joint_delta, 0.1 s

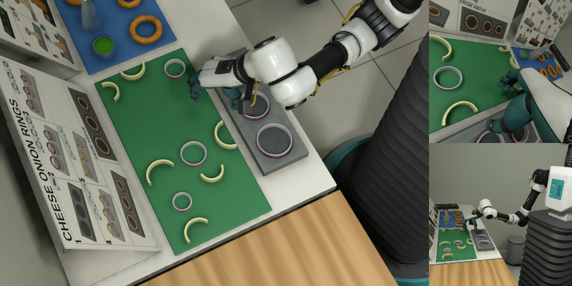R joints 5 15 106 -17 -92 58, 420 -391 875, 0 0 -100, 49 -87 0, 68, tips 15 6 124, 24 88 125, 6 88 125, -10 40 66, -21 39 59. Torso joints 388. Base. Camera 863 93 2065, -28 -31 -91, -75 66 1

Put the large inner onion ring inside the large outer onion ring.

R599436385457549440501t500500500i500500500m500500500r500500500l500500500 B500500500
